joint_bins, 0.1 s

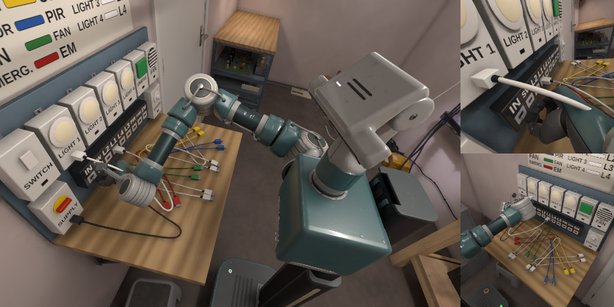R joints 102 15 -123 96 -134 91 10, 653 -56 120, 76 11 -64, 14 -99 0, 9, tips 15 31 124, 16 64 125, 6 45 63, -10 43 55, -23 42 50. Torso joints 697. Base. Camera 253 312 738, 3 -71 -71, -97 -19 15

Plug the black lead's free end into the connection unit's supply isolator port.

128 127 128 126 129 129 126 0 128 128 128 128 128 128 128 128 128 128 128 128 128 128 128 128 128 128 128
